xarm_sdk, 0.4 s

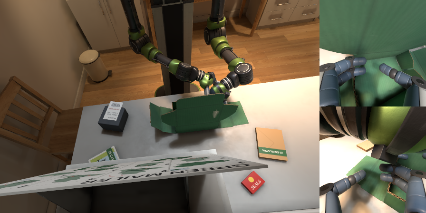R 469 199 83, 76 53 -37, 57 -82 2, 27, tips 0 -22 129, 12 21 130, -12 22 130. L 563 126 88, 65 -40 -65, -27 -92 30, 25, tips 0 22 129, 12 -21 131, -12 -21 130. Base. Camera 965 -42 806, -55 -9 -83, 3 99 -12
right.set_servo_cartesian([468.8, 198.7, 82.5, 176.7, -68.2, 38.1])
right.set_gripper_position(180)
right.move_thumb(0.0, -22.2, 129.1)
right.move_index(11.5, 21.3, 130.4)
right.move_middle(-11.5, 22.0, 130.5)
left.set_servo_cartesian([562.7, 126.1, 88.0, 155.2, -44.5, 1.5])
left.set_gripper_position(172)
left.move_thumb(0.0, 21.8, 129.4)
left.move_index(11.5, -21.0, 130.5)
left.move_middle(-11.5, -20.7, 130.4)
base.move(0.0, 0.0, 0.0)

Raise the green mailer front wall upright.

right.set_servo_cartesian([466.4, 198.1, 74.9, 179.1, -67.8, 35.8])
right.set_gripper_position(175)
right.move_thumb(0.0, -22.4, 129.1)
right.move_index(11.5, 21.4, 130.3)
right.move_middle(-11.5, 19.8, 130.5)
left.set_servo_cartesian([546.0, 124.9, 73.9, 156.6, -26.9, 2.8])
left.set_gripper_position(179)
left.move_thumb(0.0, 22.0, 129.5)
left.move_index(11.5, -21.7, 130.7)
left.move_middle(-11.5, -23.1, 132.3)
base.move(-0.1, 0.0, 0.0)
